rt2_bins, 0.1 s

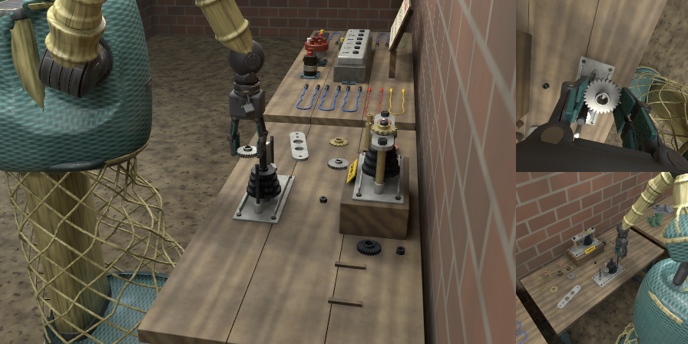R 514 -258 197, -2 0 -100, -99 13 2, 53. Base. Camera 663 -1577 784, -8 89 -44, 100 8 -3

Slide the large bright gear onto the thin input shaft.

0 134 146 132 128 128 128 169 128 128 128
